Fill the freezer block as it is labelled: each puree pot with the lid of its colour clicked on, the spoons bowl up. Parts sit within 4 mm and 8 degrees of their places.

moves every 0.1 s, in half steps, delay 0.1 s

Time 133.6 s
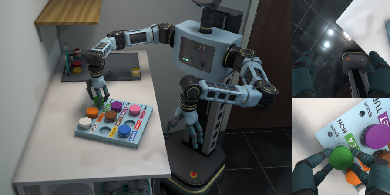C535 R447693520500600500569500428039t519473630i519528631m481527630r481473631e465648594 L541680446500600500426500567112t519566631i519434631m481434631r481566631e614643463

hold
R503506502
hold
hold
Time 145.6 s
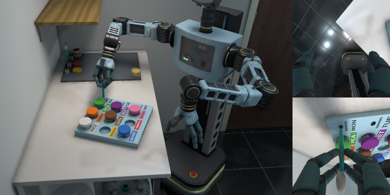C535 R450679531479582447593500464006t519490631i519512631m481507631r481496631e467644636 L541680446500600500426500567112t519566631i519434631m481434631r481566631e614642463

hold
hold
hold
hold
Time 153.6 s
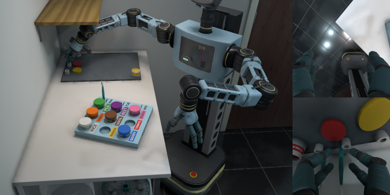C535 R387694633444582511481500402035t519474631i519526631m481525631r481475631e486640662 L541680446500600500426500567112t519566631i519434631m481434631r481566631e614643463

hold
hold
Rt500505500i500495500m500495500r500505500
hold
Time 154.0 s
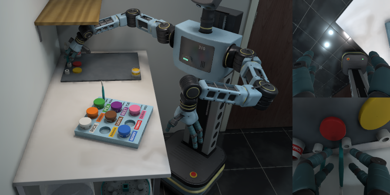C535 R386694633444582511481500402035t519475631i519525631m481525631r481475631e485640662 L541680446500600500426500567112t519566631i519434631m481434631r481566631e614643463

Rt500505500i500495500m500495500r500505500
Rt500505500i500495500m500495500r500505500
Rt500505500i500495500m500495500r500505500
Rt500505500i500495500m500495500r500505500
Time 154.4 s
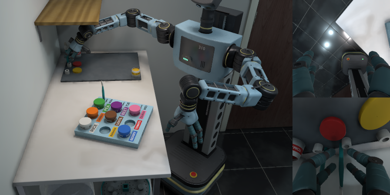C535 R386695633444582511481500402022t519481631i519519631m481518631r481481631e485640662 L541680446500600500426500567112t519566631i519434631m481434631r481566631e614643463

Rt500505500i500495500m500495500r500505500
Rt500505500i500495500m500495500r500505500
Rt500505500i500495500m500495500r500505500
Rt500505500i500495500m500495500r500505500
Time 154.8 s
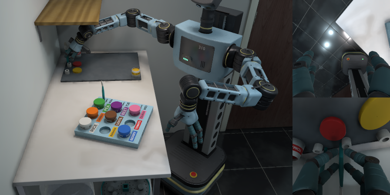C535 R386694633444582511481500402010t519488631i519513631m481513631r481487631e485640662 L541680446500600500426500567112t519566631i519434631m481434631r481566631e614643463

Rt500505500i500495500m500500499r500501500
Rt500505500i500495500m500500499r500500499
Rt500504500i500495500
Rt500502499i500497499m500495499r500506498
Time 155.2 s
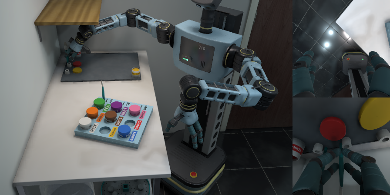C535 R386694634444582511481500402000t519494631i519508631m481513631r481487632e485640662 L541680446500600500426500567112t519566631i519434631m481434631r481566631e614643463

Rt500504497i500492496m500490497r500512496
Rt500502498i500496497m500493498r500508498
Ri500497498m500494498
Rr500506498
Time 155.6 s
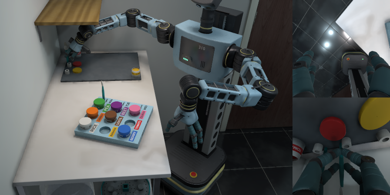C535 R386694633444582511481500402000t519494630i519507631m481512631r481488631e485640662 L541680446500600500426500567112t519566631i519434631m481434631r481566631e614643463

hold
R503490500
R503478500
R504468498
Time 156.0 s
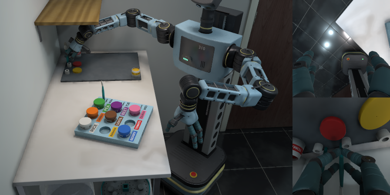C535 R386694633444582511481500402000t519494630i519507631m481512631r481488631e485640662 L541680446500600500426500567112t519566631i519434631m481434631r481566631e614643463

R505466497
R508470493500498500500
R509474492502496501500
R514476488502492501500
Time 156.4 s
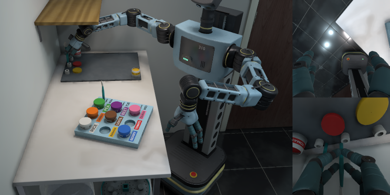C535 R386689633444582510482500402000t519494630i519507631m481512631r481488631e486640662 L541680446500600500426500567112t519566631i519434631m481434631r481566631e614643463

R519480482500490500500
R528482471500486500500
R539484460500480500500
R554486441500472500500
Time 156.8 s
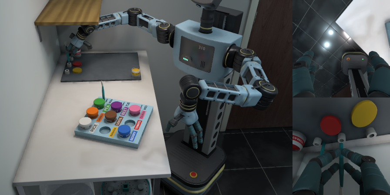C535 R390686629443582507488500401000t519494630i519507631m481512631r481488631e487639663 L541680446500600500426500567112t519566631i519434631m481434631r481566631e614643463

R569492425500464500500
R579496412500458500500e525502520
R586498407500454500500
R588498404498454499500
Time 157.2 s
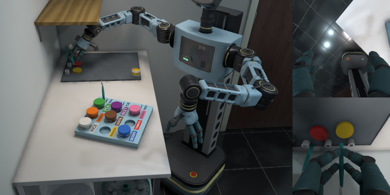C535 R401684616442582496509501400000t519494630i519507631m481512631r481488631e491638667 L541680446500600500426500567112t519566631i519434631m481434631r481566631e614643463

R589500402498452499500
R589500402500454497500
R586500403500452497500
R586500403500452497500
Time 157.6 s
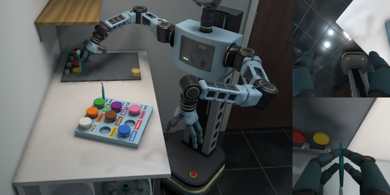C535 R416684599446582480535501406000t519494630i519507631m481512631r481488631e495638669 L541680446500600500426500567112t519566631i519434631m481434631r481566631e614642463

R586500403498452499500
R588500401500452500500e481510488
R588500401500454500500
R586500403500454500500
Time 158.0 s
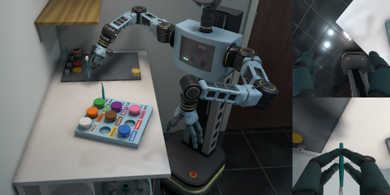C535 R430685582453582467560501420000t519494630i519507631m481512631r481488631e493638668 L541680446500600500426500567112t519566631i519434631m481434631r481566631e614642463

R586500403498454499500
R586500403498452499500
R586500403498452499500
R586500403498452499500
